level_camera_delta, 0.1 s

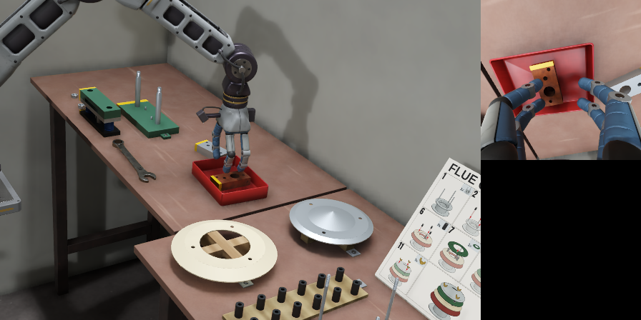R 48 731 1436, 0 100 0, -35 0 94, 54, tips 18 -35 146, 18 35 147, -18 35 146, -18 -35 146. Camera 1650, 5 45 89, 99 -10 0

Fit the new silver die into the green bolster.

R486494545500541500501t500500500i500500500m500500500r500500500
